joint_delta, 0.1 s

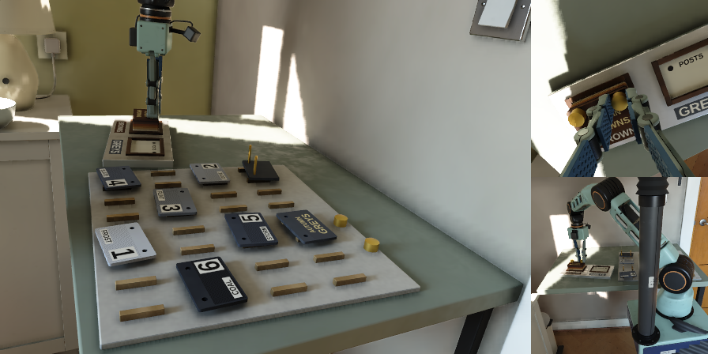R joints -58 41 -33 75 23 70 49, 490 361 75, 0 1 -100, -43 -90 -1, 20. Torso joints 261. Base. Camera 195 -588 319, 50 78 -37, 86 -50 11

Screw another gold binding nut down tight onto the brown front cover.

R471515445500542512773494
